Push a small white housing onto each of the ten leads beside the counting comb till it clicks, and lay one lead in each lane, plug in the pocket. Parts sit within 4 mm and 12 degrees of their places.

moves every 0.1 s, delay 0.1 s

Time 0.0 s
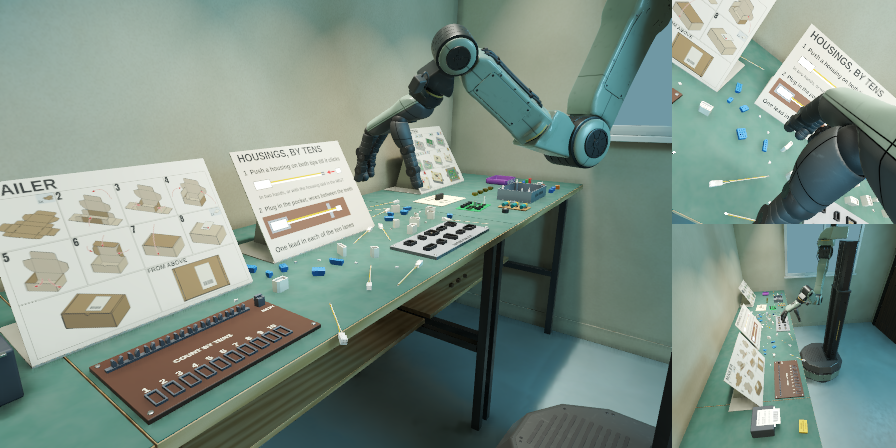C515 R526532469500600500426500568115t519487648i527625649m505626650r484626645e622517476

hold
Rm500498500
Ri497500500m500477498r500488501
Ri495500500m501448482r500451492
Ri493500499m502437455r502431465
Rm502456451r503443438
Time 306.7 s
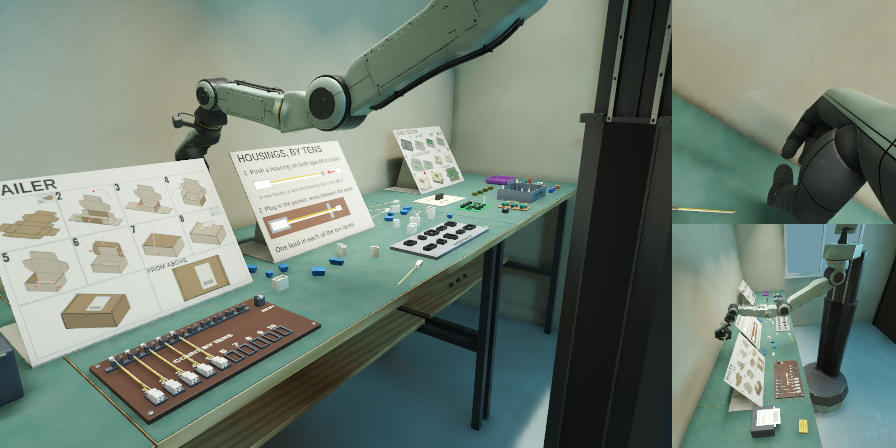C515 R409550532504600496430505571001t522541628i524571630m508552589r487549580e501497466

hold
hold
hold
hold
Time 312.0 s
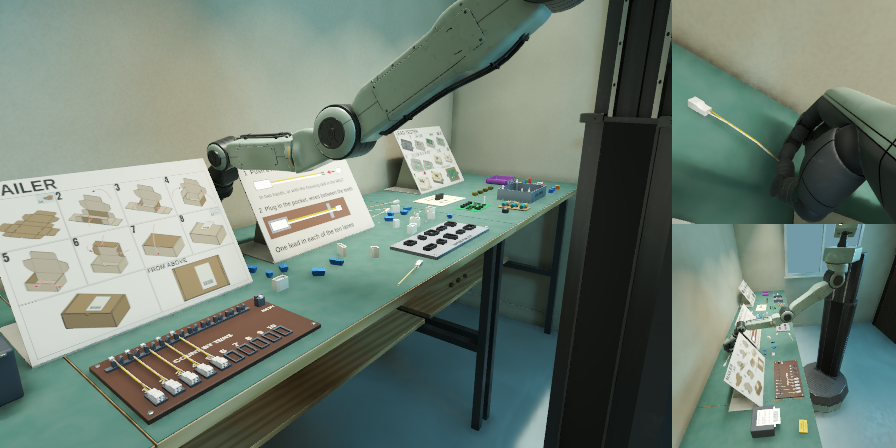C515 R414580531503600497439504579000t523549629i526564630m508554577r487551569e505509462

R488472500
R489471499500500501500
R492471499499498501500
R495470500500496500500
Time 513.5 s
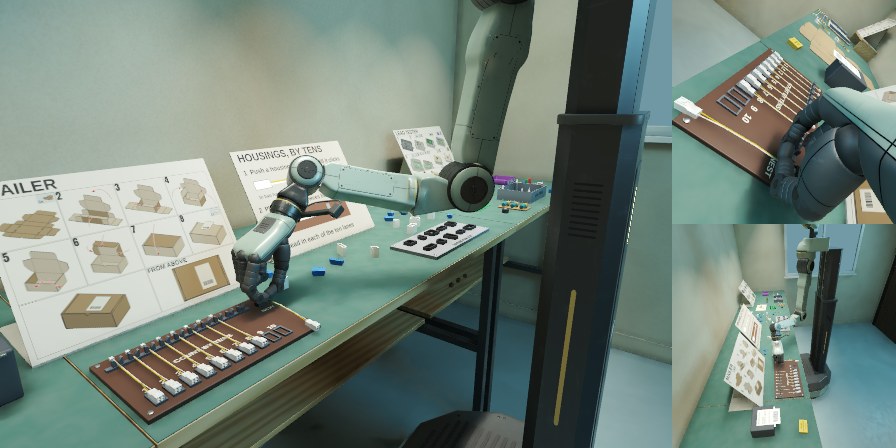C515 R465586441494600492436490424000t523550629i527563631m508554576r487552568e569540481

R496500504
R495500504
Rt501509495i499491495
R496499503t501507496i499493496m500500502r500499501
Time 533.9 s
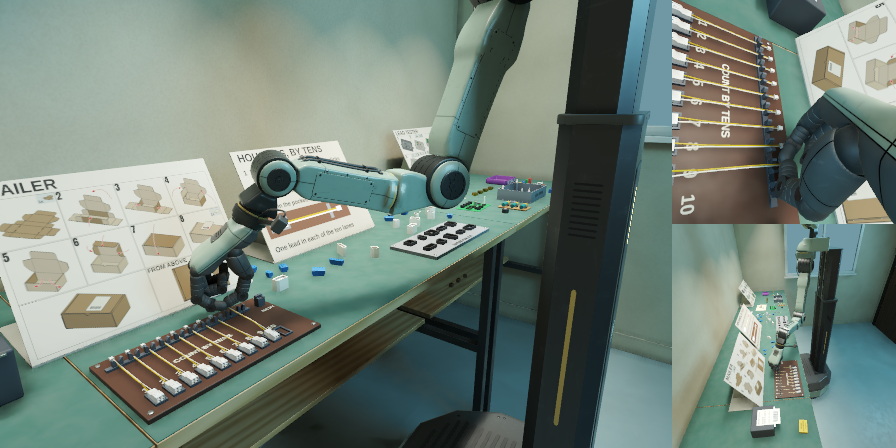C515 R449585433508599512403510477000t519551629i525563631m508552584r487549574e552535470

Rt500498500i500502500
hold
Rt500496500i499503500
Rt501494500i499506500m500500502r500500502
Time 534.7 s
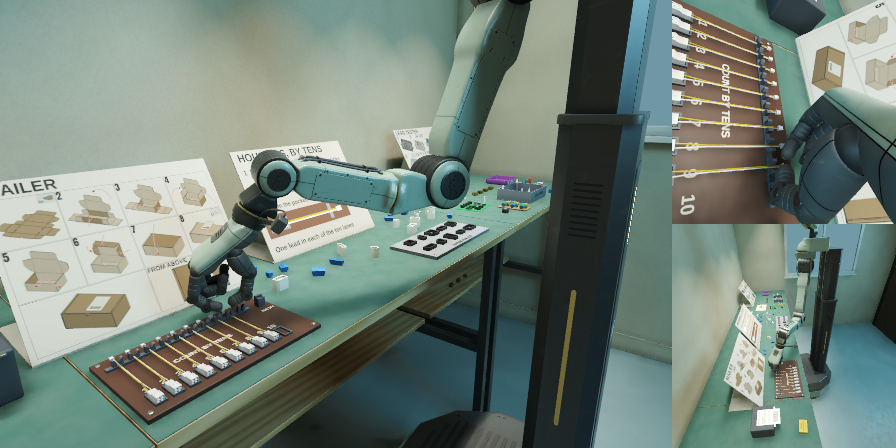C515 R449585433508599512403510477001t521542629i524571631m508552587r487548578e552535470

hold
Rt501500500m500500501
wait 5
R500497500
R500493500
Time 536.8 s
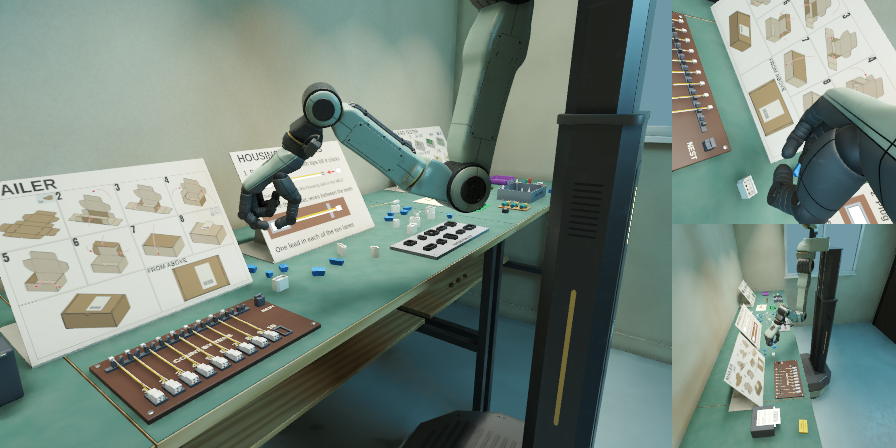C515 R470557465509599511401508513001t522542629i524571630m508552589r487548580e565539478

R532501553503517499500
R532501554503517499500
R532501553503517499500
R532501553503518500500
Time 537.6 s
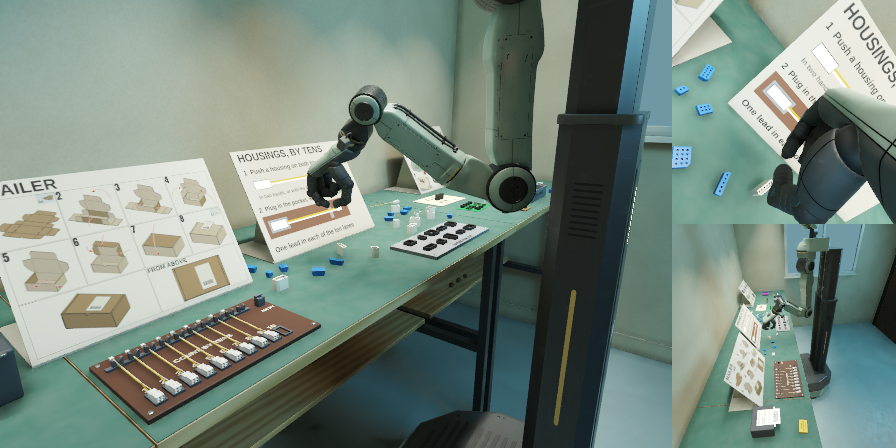C515 R500557510515598509420506560001t522542629i524571630m508552589r487548580e591540482

R532500553503517499500
R532501553504517498500
R532501553504517498500
R533501554503517498500
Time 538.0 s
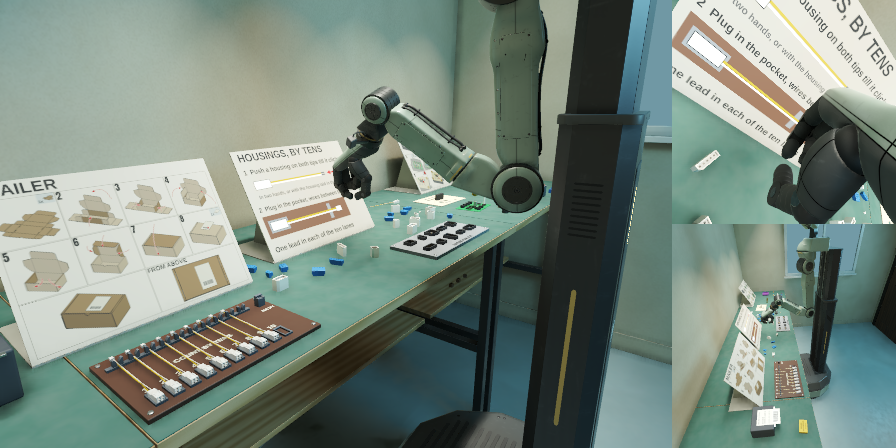C515 R515557533519598508438506579001t522542629i524571630m508552589r487548580e595540478

R532500554503517498500
R532500553503517498500
R532501553503517498500
R533501554503517498500
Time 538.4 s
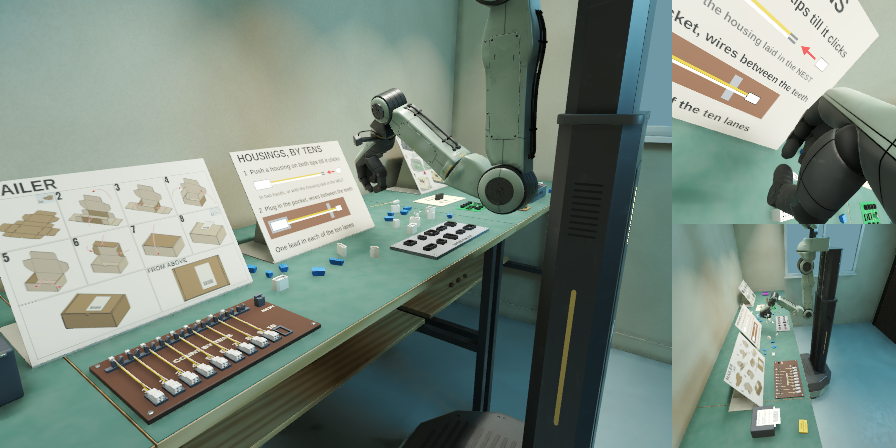C515 R530557556522597504460505592001t522542629i524571630m508552589r487548580e590540476

R533500554503517498500
R532500553503517498500
R532500553503517497500
R533500554502517497500
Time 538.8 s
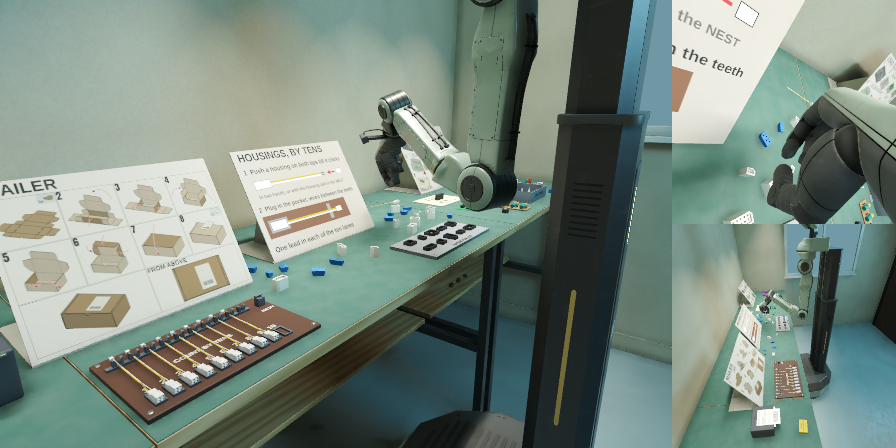C515 R545557578524597500485504599001t522542629i524571630m508552589r487548580e581541484

R533500554502517497500
R532501554502517497500
R532500554502517497500
R533500554502517498500
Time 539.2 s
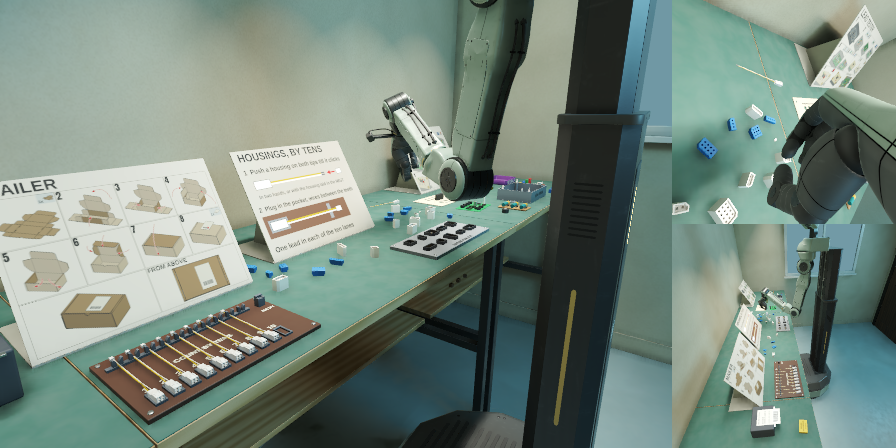C515 R560557601527596494511503599001t522542629i524571630m508552589r487548580e575539500

R533502553502516498500
R532506551502516497500
R525523542502513497500
R518540530501509498500
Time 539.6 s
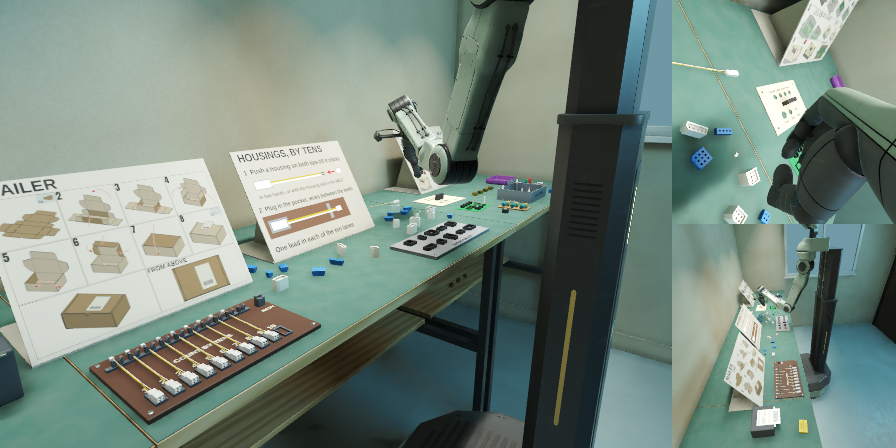C515 R575559623528595488535501594001t522542629i524571630m508552589r487548580e572533520

R510548515501505499500
R503546504
R501538499
R500526499
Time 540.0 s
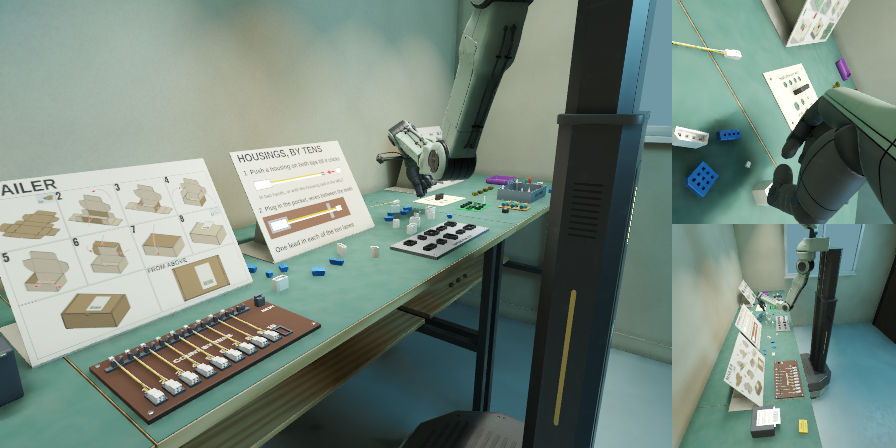C515 R578579629528595486541501591001t522542629i524571630m508552589r487548580e573531524

R500513500
R500505500
hold
R500500499
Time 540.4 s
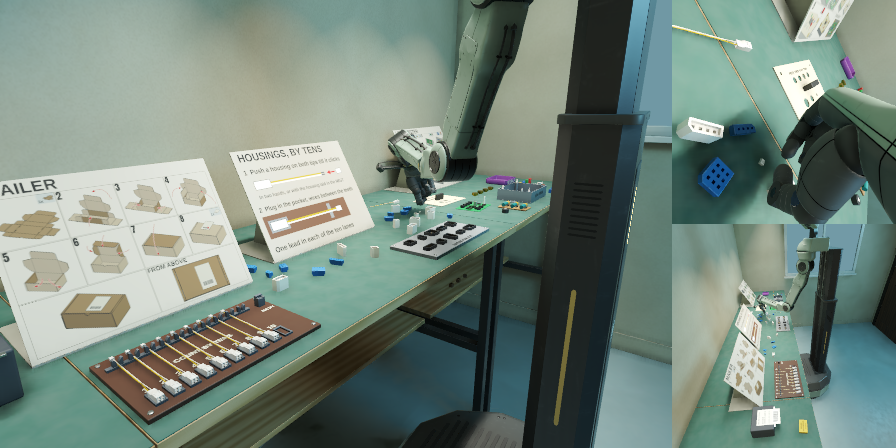C515 R578584629528595487541500591001t522542629i524571630m508552589r487548580e573532523

R499501500
R497507502500501500500
R495513504500502500500
R495515504
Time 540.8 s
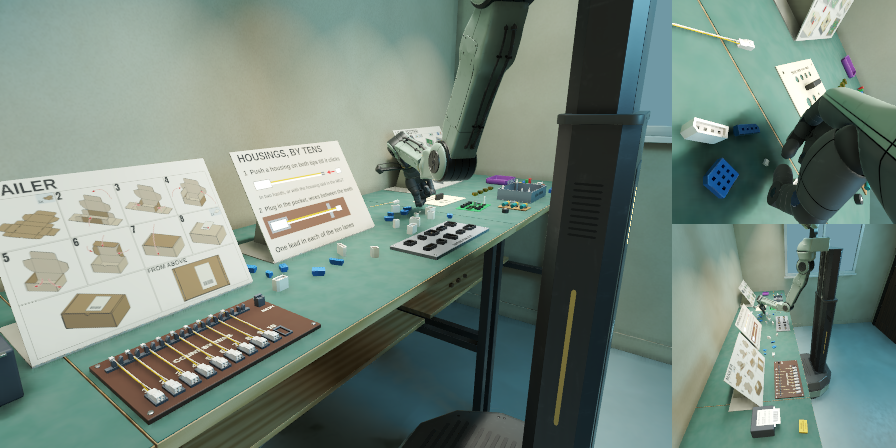C515 R577586629528595487542500591001t522542629i524571630m508552589r487548580e573532523

R497513502
R499508500
hold
hold
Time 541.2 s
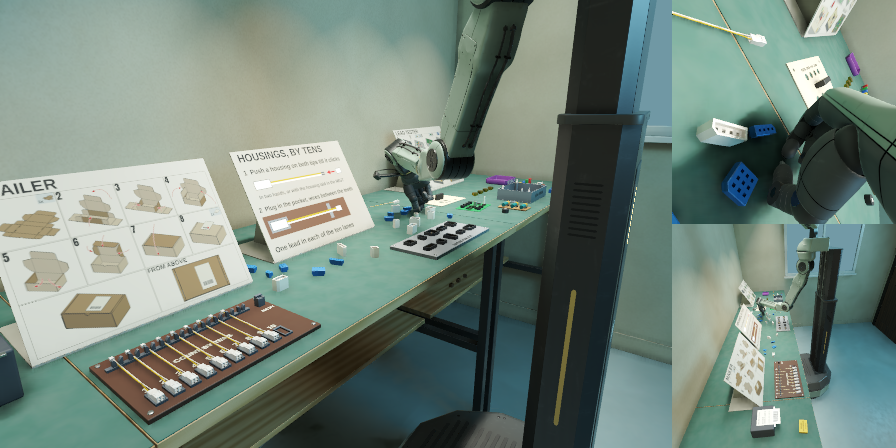C515 R576591630528595486543500590001t522542629i524571630m508552589r487548580e572531525

Rt500502500i500499500
Rt500505500i501495500
hold
Rt500504500i501495500
Rt500503500i500495500
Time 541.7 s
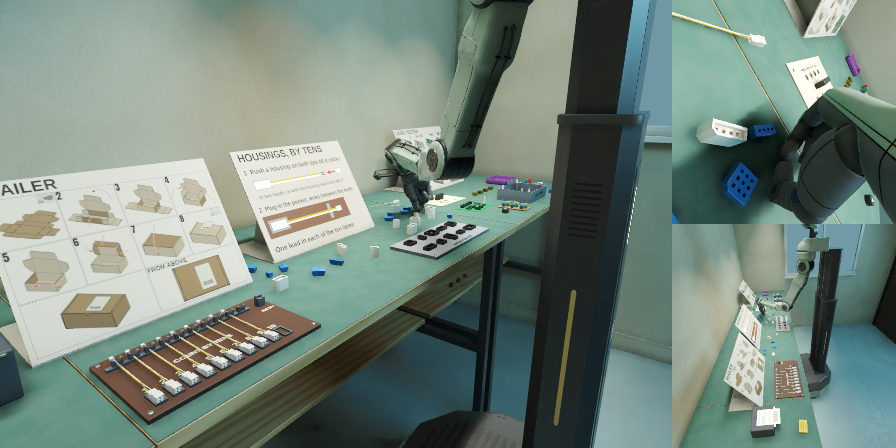C515 R576591630528595487543500590000t522546629i525568630m508552589r487548580e572531525

Rt500499500i499500500
Rt500501498i500498498m500500499r500500499
Rt501504497i501497497m500500497r500500497
Rt501507497i501494497m500500496r500500496
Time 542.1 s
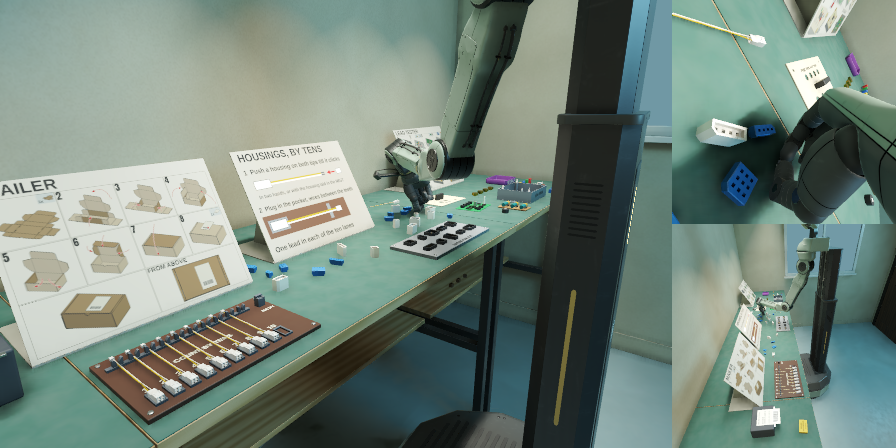C515 R576591630528595487543500590000t522546629i525566630m508552589r487548580e572531525

Rm500500496r500500496
R500497500m500500496r500500497
R500487500m500500496r500500497
R500473500m500500496r500500497
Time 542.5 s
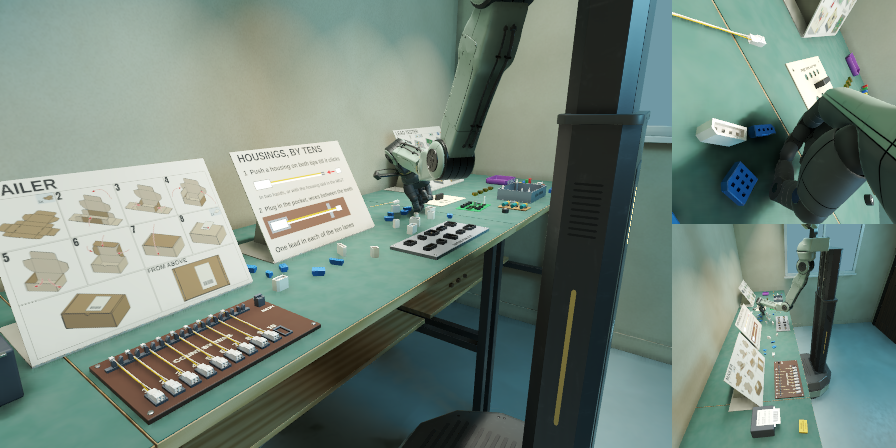C515 R576590630528595487543500590000t522546629i525566631m508552584r487548575e572531525

R499459498m500500496r500501497
R495452495500499500500m500500496r500501497
R480460484500495500500
R464473471500491499500m500501497r500501497
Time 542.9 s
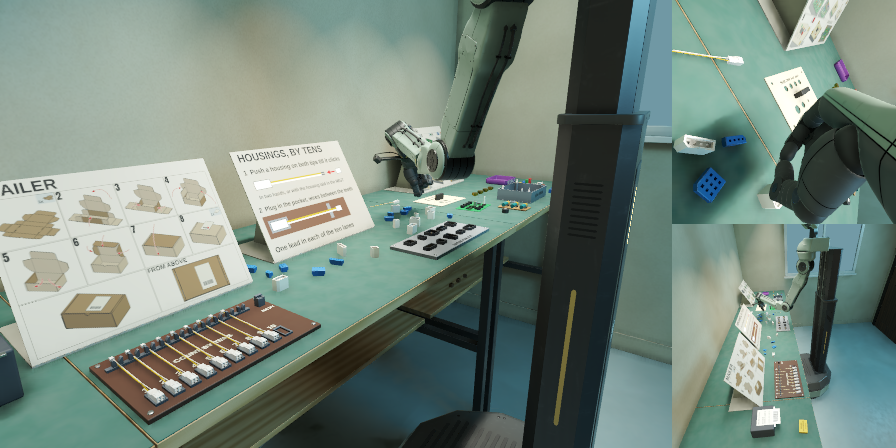C515 R575574629528595488542500591000t522546629i525566631m508553579r487549571e572531524

R455487463499489499500
R452497460499488500500
R454501457499487500500r500502499
R457501455499487500500
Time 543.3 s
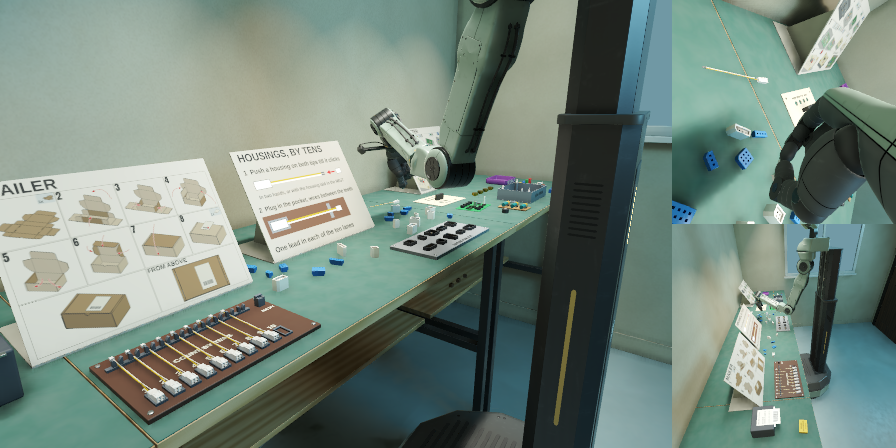C515 R557567615530595493527499596000t522546629i525566631m508553576r487550568e569535513

R462501450499488500500
R468501446499488500500
R471501443499488500500
R473501443499488500500
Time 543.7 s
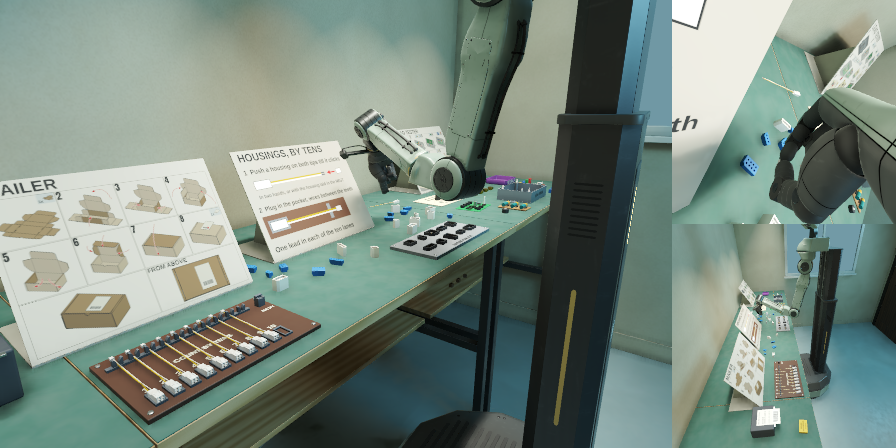C515 R539567594531595499508498600000t522546629i525566631m508554576r487552567e571539498

R473501443498488501500
R473501443498488501500
R473501443499488500500
R473501443499488500500
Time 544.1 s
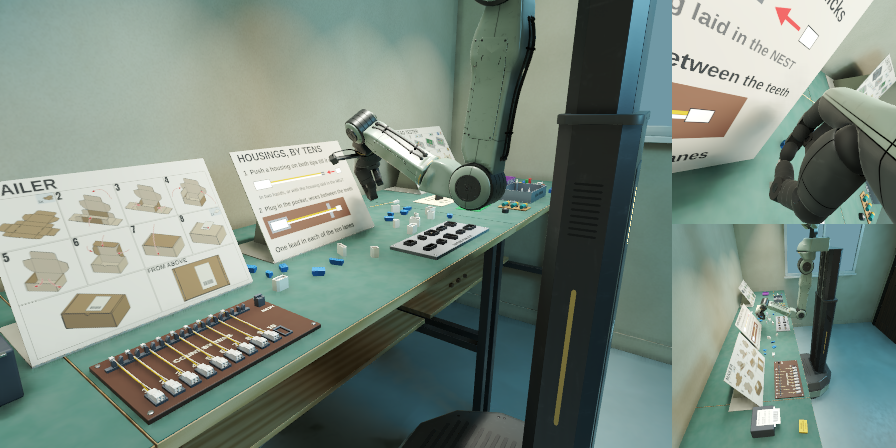C515 R527566570531595505489499599000t522546629i525566631m508553576r487552567e579541486

R474502444498488500500
R474502445498488500500
R474501446498489500500
R474501446498489500500
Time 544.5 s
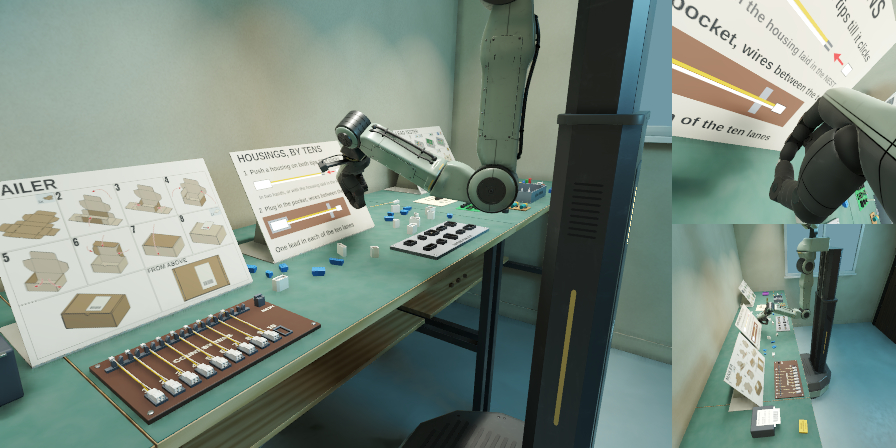C515 R516567549530595510473499596000t522546629i525566631m508553576r487552567e585541482

R474501445498488500500
R474501443498488500500
R474501443498488501500
R474501443498488501500
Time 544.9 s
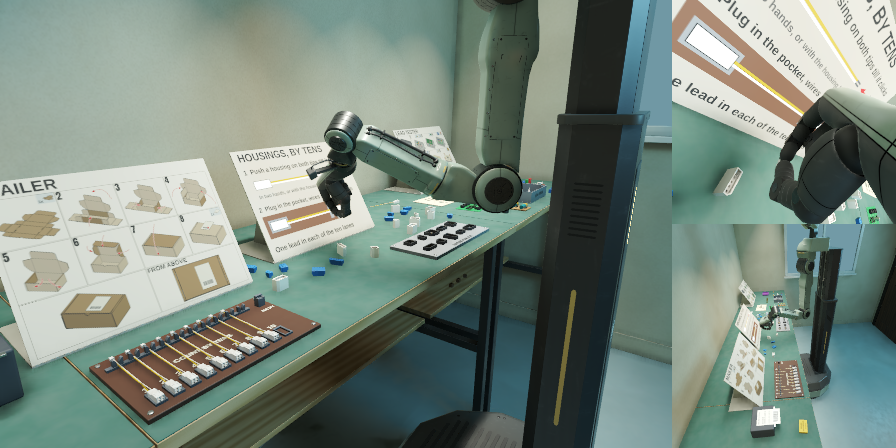C515 R502567522528595515455499589000t522546629i525566631m508554576r487552567e584541483

R477501441498488500500
R481501440499489500500
R486500439499489500500
R491500437498489500500
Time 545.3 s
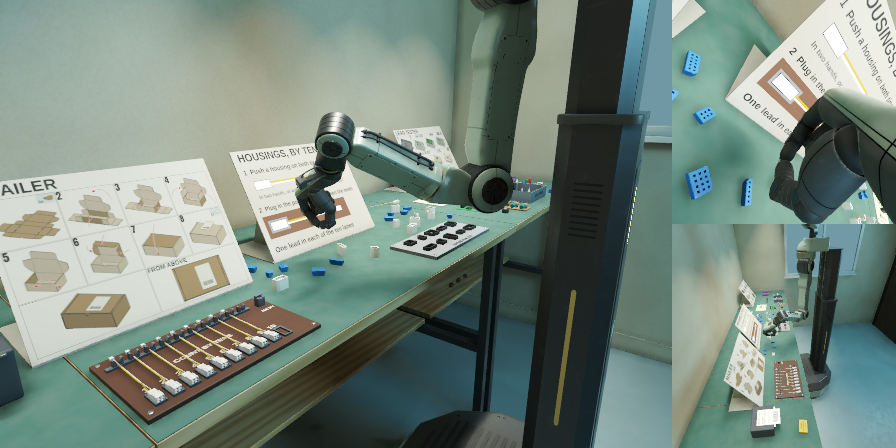C515 R491567497524595520439499580000t522546629i525566631m508554576r487552567e578541482

R494501437498490500500
R494502438498490500500
R494508439499490499500
R494517443499491499500
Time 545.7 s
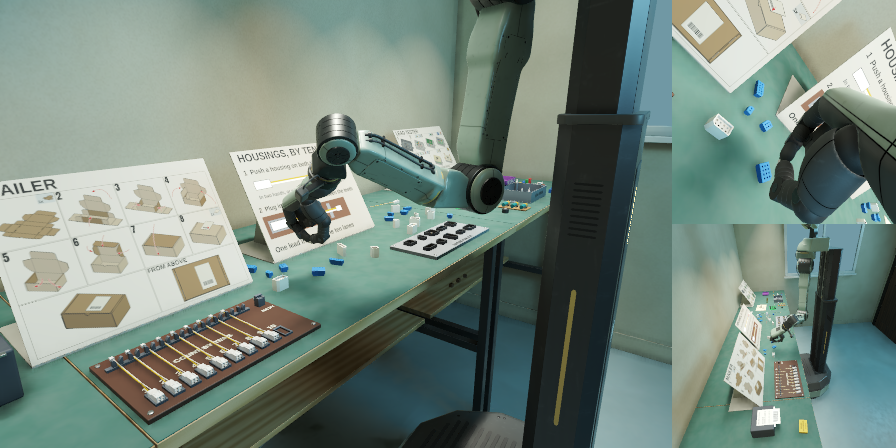C515 R487567473521595523429499570000t522546629i525566631m508554576r487552567e572540477

R496530461498494500500
R498541482
R500538495
R500528499
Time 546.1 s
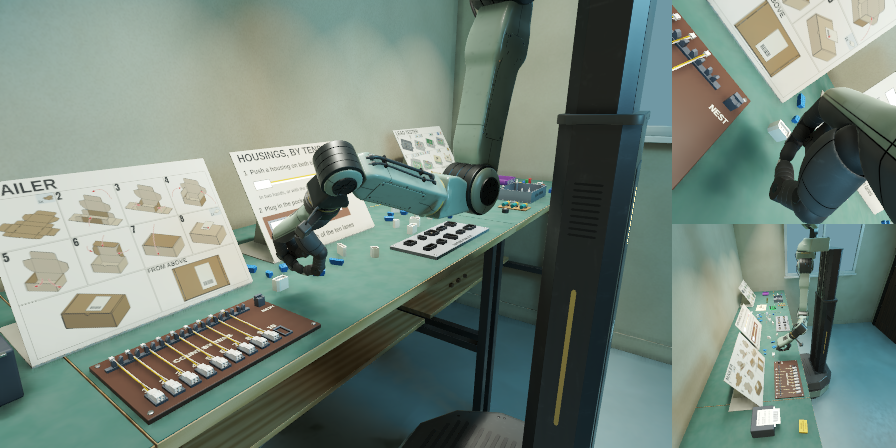C515 R485579453519595525422499562000t522546629i525566631m508553576r487552567e568539472

R500516500
R500506500
hold
hold
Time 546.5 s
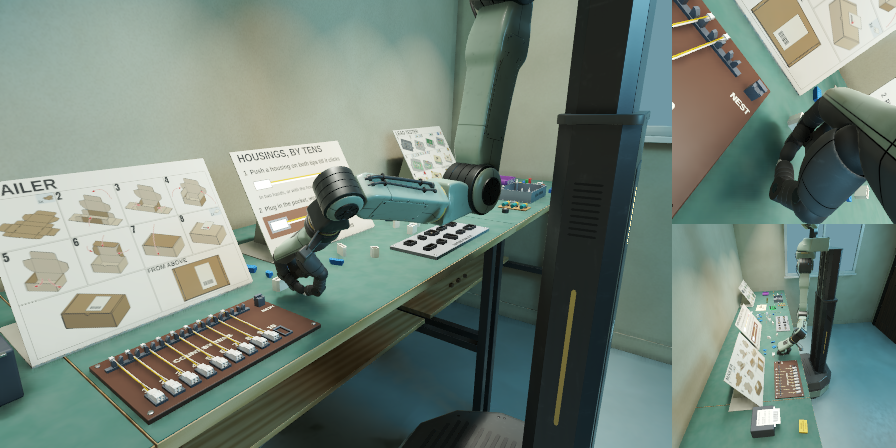C515 R485587453519595525422500562000t522546629i525566631m508553576r487552567e569540473

R500507501
R500513501
R500509500
hold
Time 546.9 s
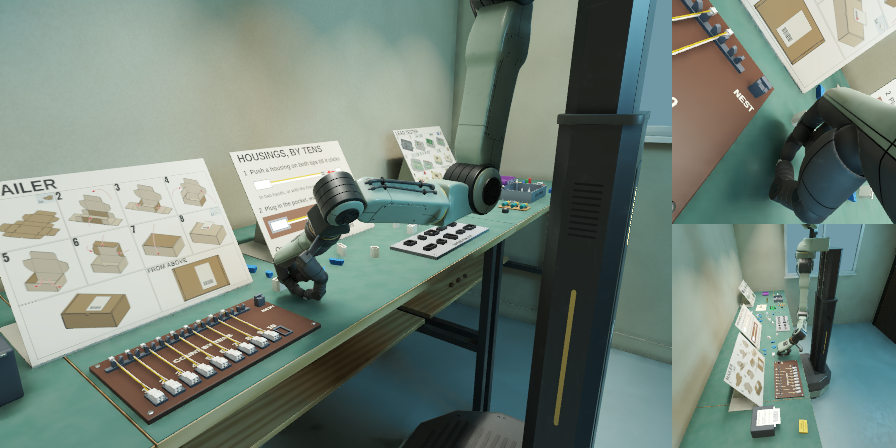C515 R485590453519595524422500562000t522546629i525566631m508553576r487552567e570540473

R500500500
hold
Rt500505498i501495498
Rt500502499i500498499
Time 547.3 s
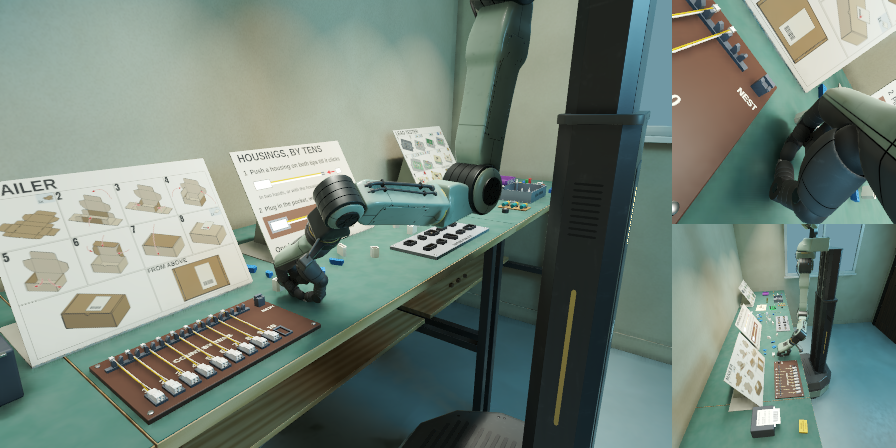C515 R485591453519595524422500562000t522546629i525566631m508553576r487552567e570540473

Rt500499500i500501500
hold
Rt500498500i500502500
Rt500498500i500502500m500500501r500500501
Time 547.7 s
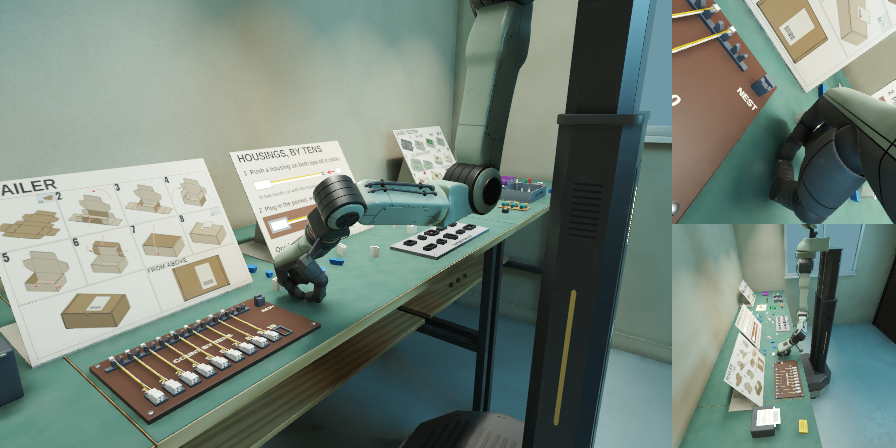C515 R485591453519595524422500562000t522546629i525566631m508553576r487552567e570540474

Rt500496500i499504500
hold
Rr500499501
Ri500501500m500499506r500498505
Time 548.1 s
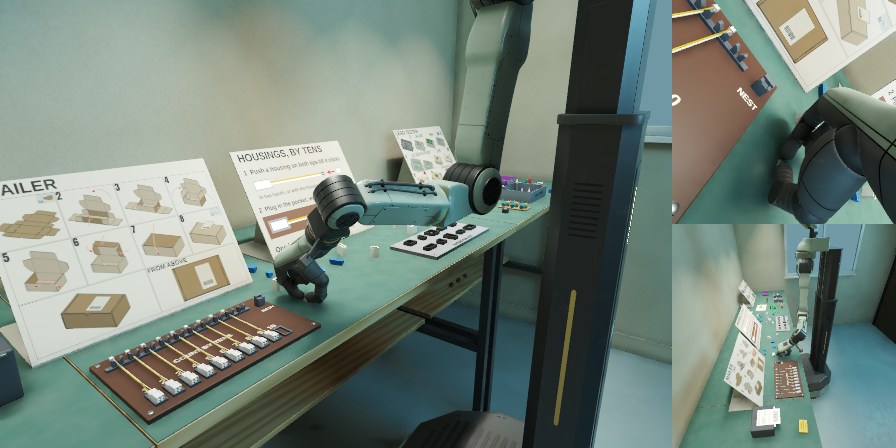C515 R485591453519595524422500562001t522542629i524570631m508554577r487552568e570540474

Rm500500507r500498506
Rm500499506r500498505
Rm500500502
R500497500m500500501
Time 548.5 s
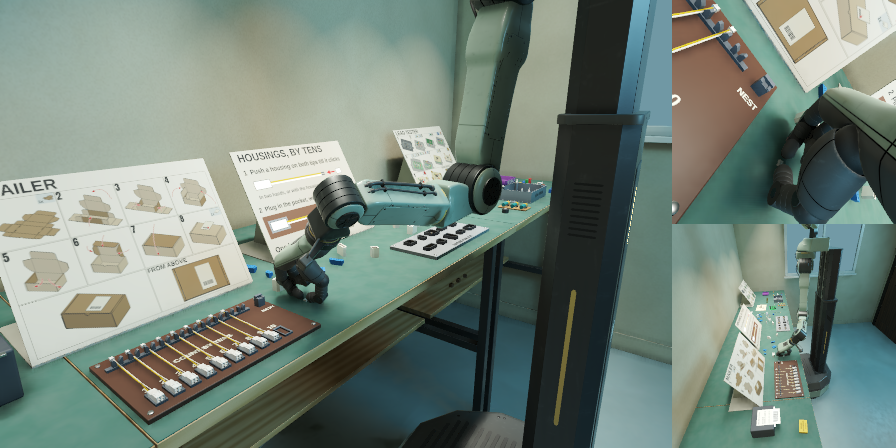C515 R485591453519595524422500562001t522541629i524571631m508553583r487550574e570540474

R500493500
R500485500500497500500m500500503r500500502
R500480500499492500500r500500503
R500486501497483501500m500500503r500500504
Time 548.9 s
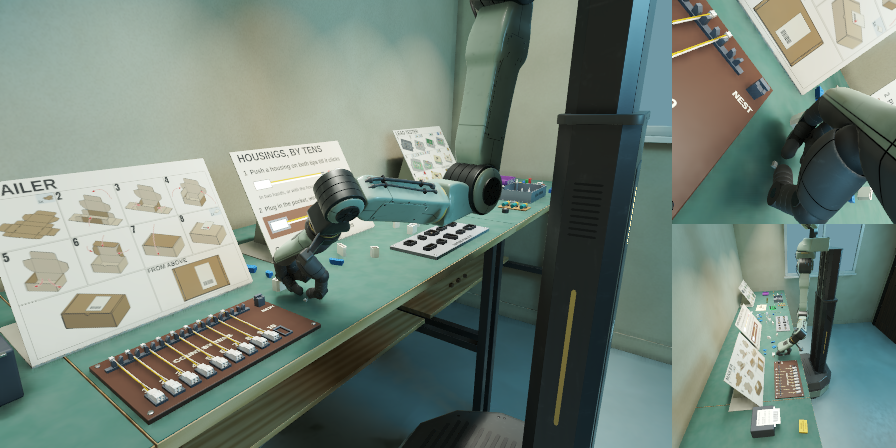C515 R484587453518595524420500560001t522541629i524571631m508552585r487549575e570540474

R499493502495475502500m500500503
R499497503495471502500
R499499503494470502500
R499500503493471502500m500500501
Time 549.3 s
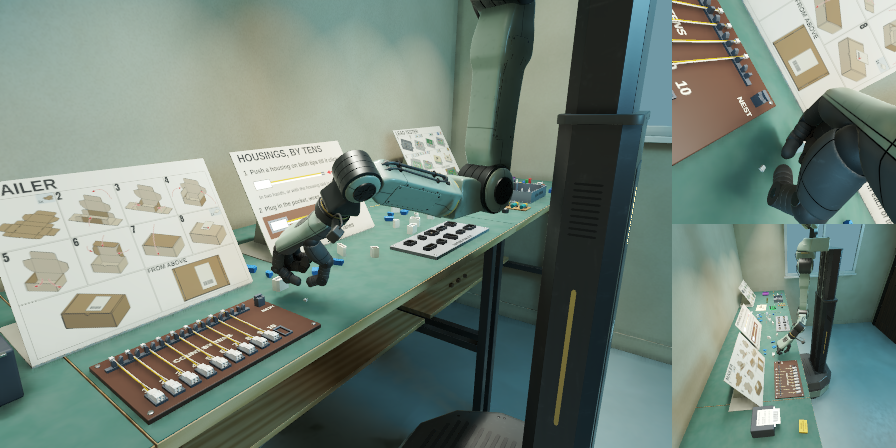C515 R484583453508597523405501530001t522541629i524571631m508552589r487549579e580541481

R498500503493471501500
R498501503494472500500
R498501503494475500500
R498500503494476499500
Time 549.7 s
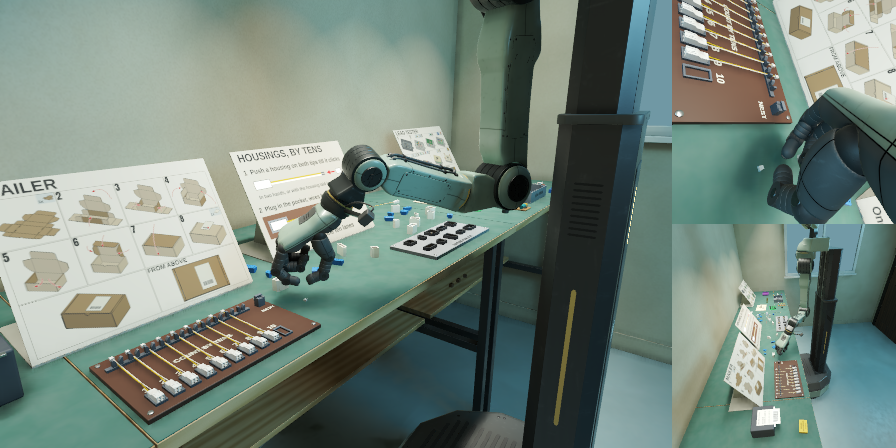C515 R483583454499599516401501486001t522541629i524571631m508552589r487549579e591540486

R498500503495475498500
R497500503495475498500
R496500503495475498500
R496500503495475497500
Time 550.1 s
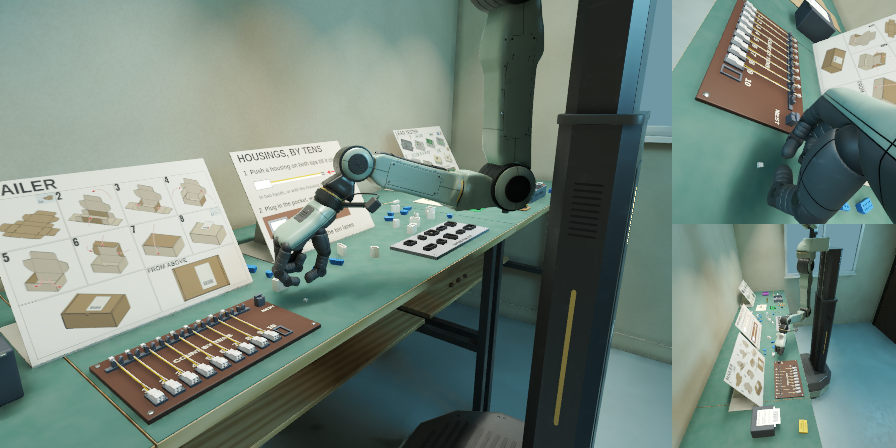C515 R482583455497600507414501450001t522541629i524571631m508552589r487549579e591540484

R497502502496477497500
R497504502497481497500
R498503501499489498500
hold
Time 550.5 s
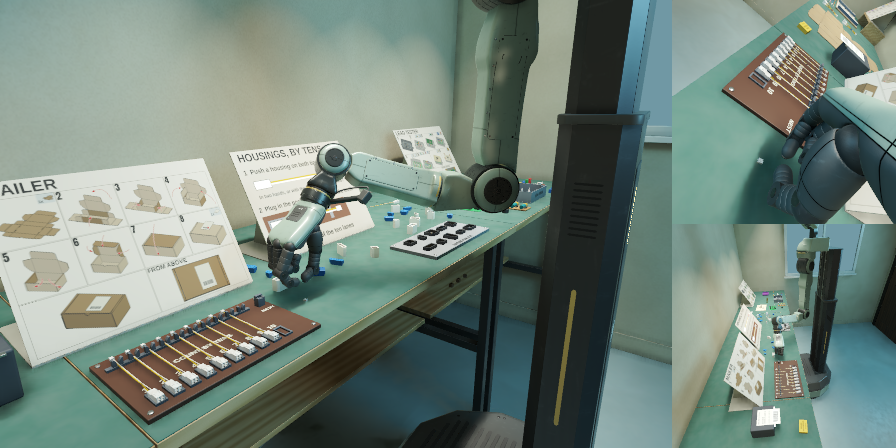C515 R480584456499600500436499423001t522541629i524571631m508552589r487549579e581541483

R500500500
R501500500500500499500
hold
hold
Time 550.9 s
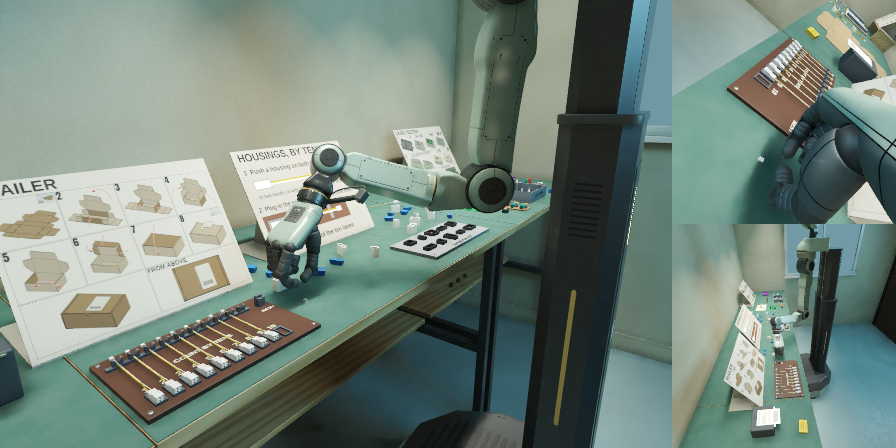C515 R480584456500600500438500421001t522541629i524571631m508552589r487549579e580541483

R505507494
R510514487
R508516489
R504515494
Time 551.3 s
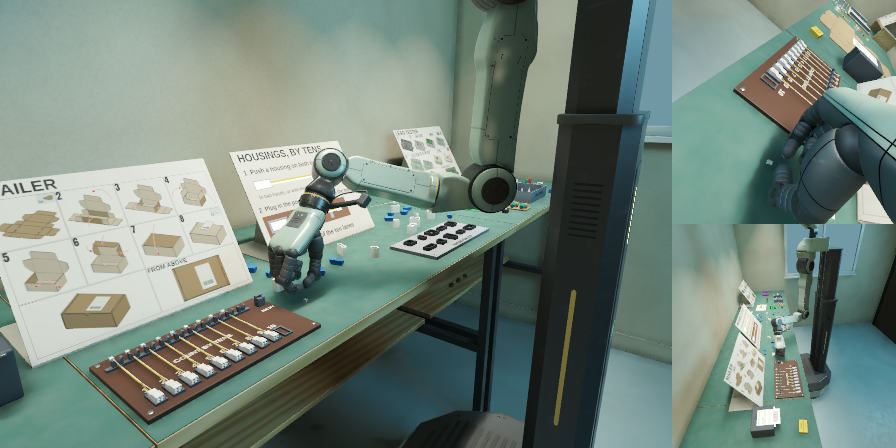C515 R482587453500600500438500421001t522541629i524571631m508552589r487549579e582541483

R502509498
hold
R500500500
hold
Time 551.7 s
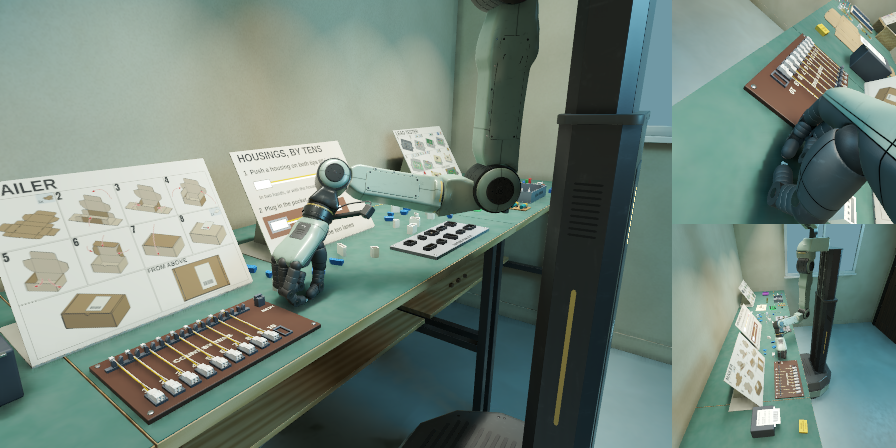C515 R483591451500600500438500421001t522541629i524571631m508552589r487549579e583541483

Rt500502500i500498500
Rt500505500i500495500
hold
Rt500505500i501495500
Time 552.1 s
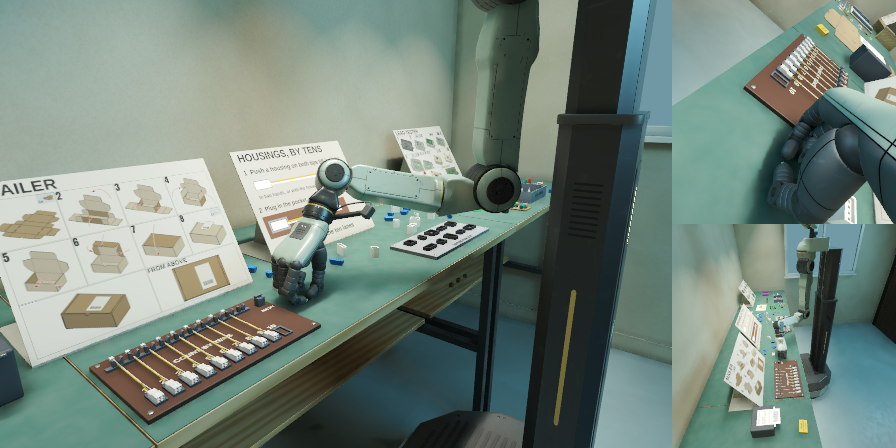C515 R483592451500600500438500421000t522543629i524569631m508552589r487549579e583541483

Rt500504500i501495500
Rt500499499i500499499
Rt500502498i500498498m500500499
Rt501504497i501496497m500500496r500500497
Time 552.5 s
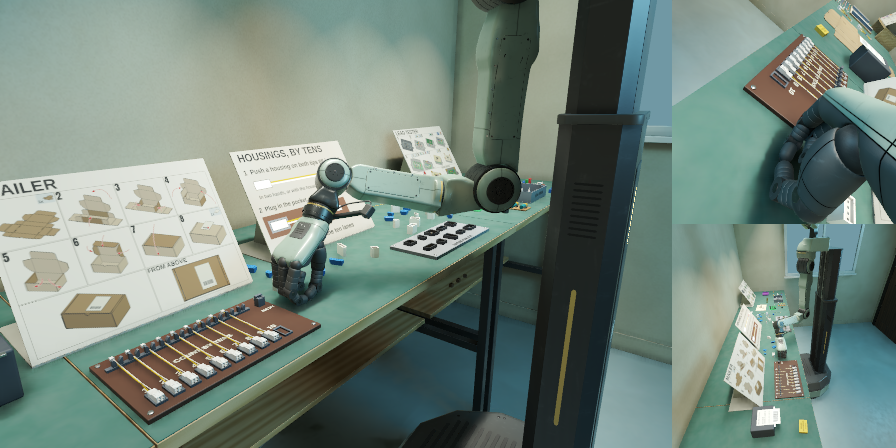C515 R483591451500600500438500421000t522546630i525566632m508552590r487549579e583541483

Rt501506497i501495497
Rm500500496r500500496
R500498500m500500496r500500497
R500487500i501494497m500500496r500500497
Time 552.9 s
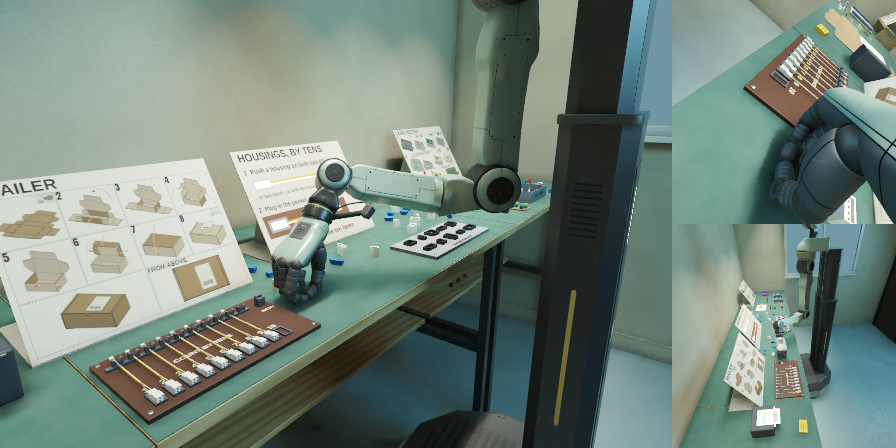C515 R483591451500600500438500421000t522546629i525566631m508552585r487549576e583541483

R497475499500501500500m500500496r500500497
R483473496500504500500m500500496r500501497
R467477493500507500500m500500496r500501497
R457487491500509500500
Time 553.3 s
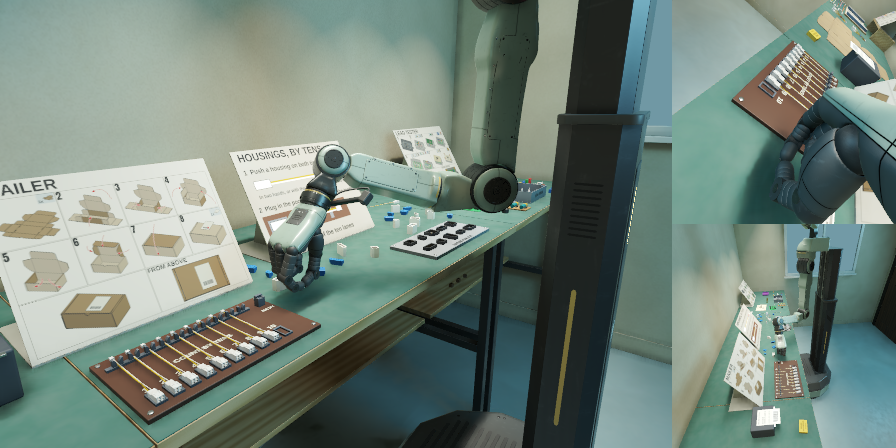C515 R480583451500600500436500423000t522546629i525566631m508552580r487549572e580541482

R455496490500509500500m500501498r500501497
R466502492500507500500
R479504496500505501500
R491503498
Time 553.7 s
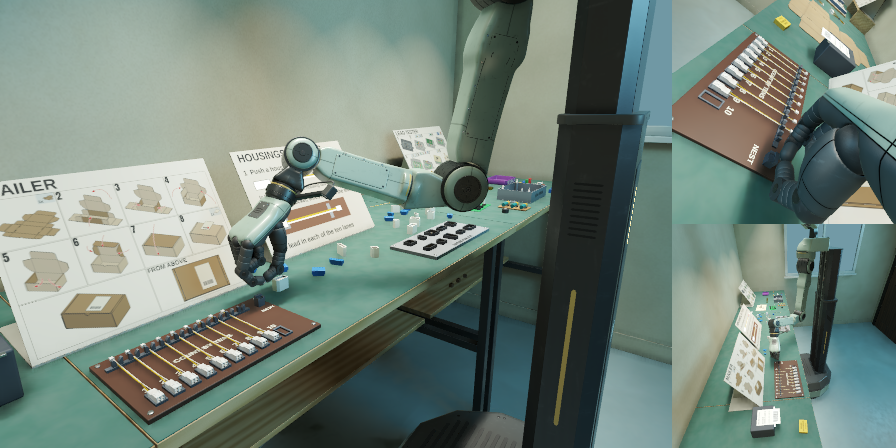C515 R462580447501600500427501432000t522546629i525566631m508553577r487551568e565539481

hold
hold
hold
R503503495
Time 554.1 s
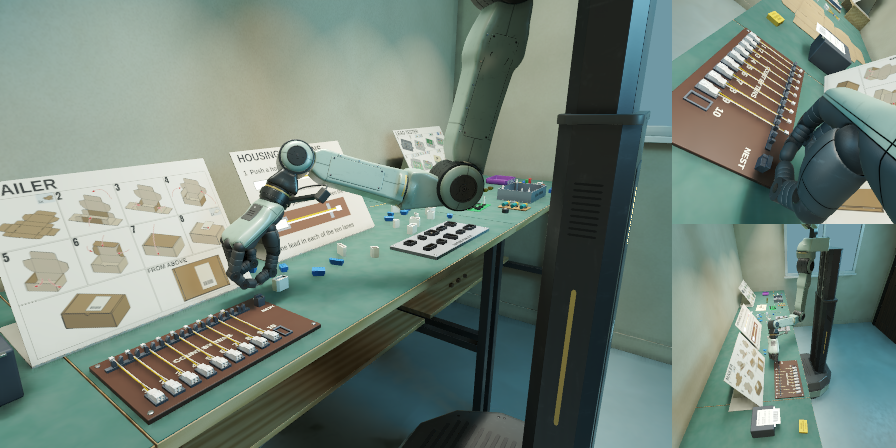C515 R460581447500600500426500433000t522546629i525566631m508553577r487551568e563539480

R507506491
R508506490
R507505492
R504506495
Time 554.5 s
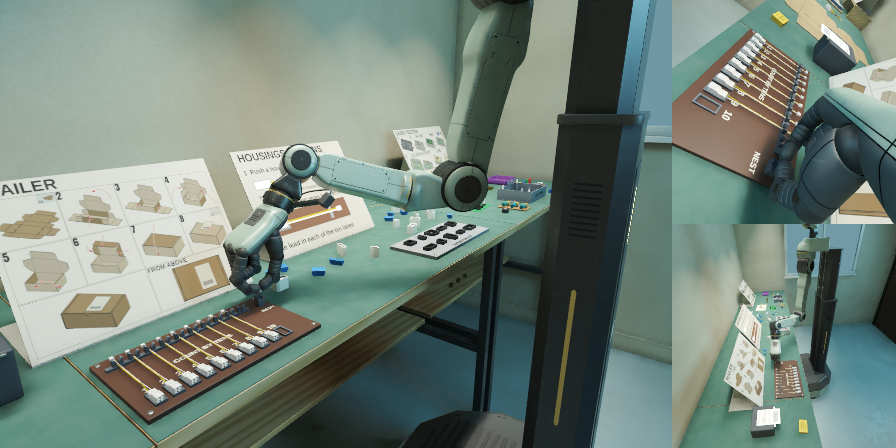C515 R462583444500600500426500433000t522546629i525565631m508553577r487551568e565539480

R501507499
R499505501
R498502502
hold
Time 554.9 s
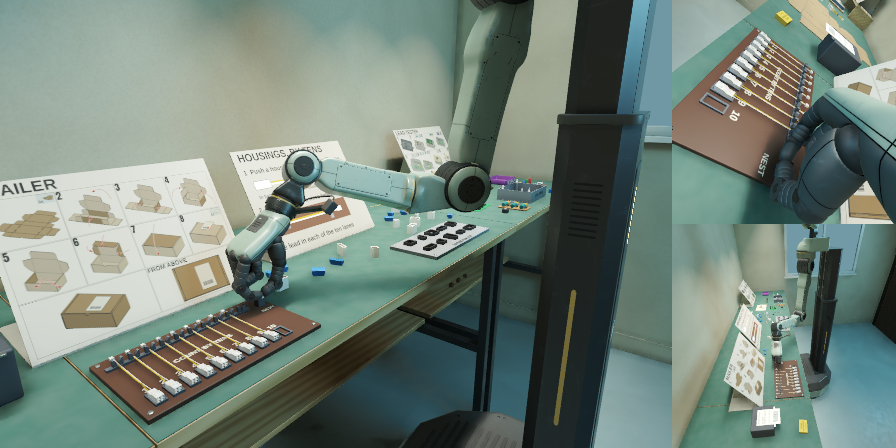C515 R463585443500600500426500433000t522546629i525565631m508553577r487551568e566539480

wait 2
R500501500
Rt501504498i501496498m500501499r500501499
Rt500502499i500499499m500500499r500501500
Rt500499500i500501500m500499500r500499500
